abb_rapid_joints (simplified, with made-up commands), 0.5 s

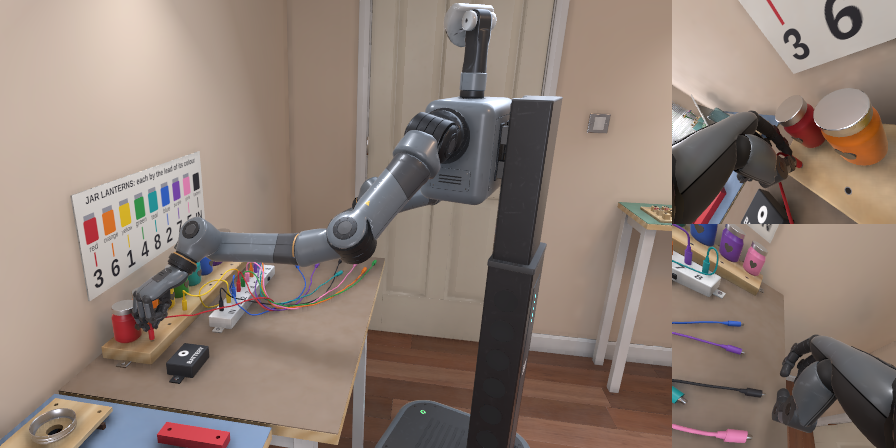R joints 19 35 -65 118 -5 -82 78, 446 -45 59, 0 0 -100, 100 -5 0, 7, tips 17 30 108, 25 63 109, 6 44 75, -13 40 67. L joints 14 44 -5 67 3 -70 75, 532 652 71, -2 11 -99, -28 -96 -10, 0, tips 24 -44 121, 25 -61 123, 6 -35 75, -12 -33 68. Torso joints 726. Base. Camera -283 1255 617, 48 -82 -31, -86 -50 1
T_ROB_R: MoveAbsJ [18.9,35.4,-65.2,117.5,-5.1,-82.2,78.1], v10, fine, tool0;
T_ROB_R: g_MoveTo 7.2;
T_ROB_R: Set_thumb [17.5,29.7,107.8];
T_ROB_R: Set_index [25.4,63.0,109.4];
T_ROB_R: Set_middle [5.6,43.7,74.5];
T_ROB_R: Set_ring [-13.1,40.3,66.6];
T_ROB_L: MoveAbsJ [13.7,44.4,-5.1,66.7,3.1,-70.3,74.6], v10, fine, tool0;
T_ROB_L: g_MoveTo 0.0;
T_ROB_L: Set_thumb [24.3,-43.7,120.9];
T_ROB_L: Set_index [24.8,-61.4,123.3];
T_ROB_L: Set_middle [5.6,-35.4,74.9];
T_ROB_L: Set_ring [-12.5,-33.3,67.8];
Set_torso [726.1];
Set_base [0.0,0.0,0.0];

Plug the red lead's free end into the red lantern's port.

T_ROB_R: MoveAbsJ [19.2,35.0,-65.3,117.1,-4.9,-82.4,78.0], v10, fine, tool0;
T_ROB_R: Set_thumb [17.6,29.7,107.8];
T_ROB_R: Set_index [25.0,62.8,109.3];
T_ROB_R: Set_middle [5.6,43.7,74.6];
T_ROB_R: Set_ring [-13.3,40.4,66.1];
T_ROB_L: MoveAbsJ [14.6,43.5,-6.1,63.4,2.8,-68.3,75.0], v30, fine, tool0;
T_ROB_L: Set_thumb [26.4,-49.3,119.7];
T_ROB_L: Set_index [23.7,-53.4,120.9];
T_ROB_L: Set_middle [5.6,-35.5,74.8];
T_ROB_L: Set_ring [-12.8,-33.3,67.9];
